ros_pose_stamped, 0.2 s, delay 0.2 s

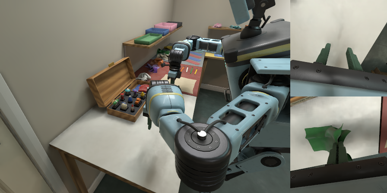R 405 -102 913, 0 2 -100, -5 -100 -2, 3. L 389 280 894, 0 1 -100, -100 -3 0, 43. Base. Camera 267 738 1374, 30 -78 -55, -93 -38 3
right_pose: {position: {x: 0.4051, y: -0.1019, z: 0.9132}, orientation: {x: -1.000, y: 0.023, z: 0.000, w: 0.008}}
right_gripper: {position: 0.0031}
left_pose: {position: {x: 0.3893, y: 0.2805, z: 0.8939}, orientation: {x: -0.719, y: 0.695, z: 0.002, w: 0.002}}
left_gripper: {position: 0.0428}
base: {forward: 0.0000, left: 0.0000, turn_left: 0.000}

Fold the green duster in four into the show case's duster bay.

right_pose: {position: {x: 0.4118, y: -0.1055, z: 0.9826}, orientation: {x: -1.000, y: 0.023, z: -0.005, w: 0.005}}
right_gripper: {position: 0.0056}
left_pose: {position: {x: 0.3894, y: 0.2802, z: 0.8938}, orientation: {x: -0.719, y: 0.695, z: 0.002, w: 0.003}}
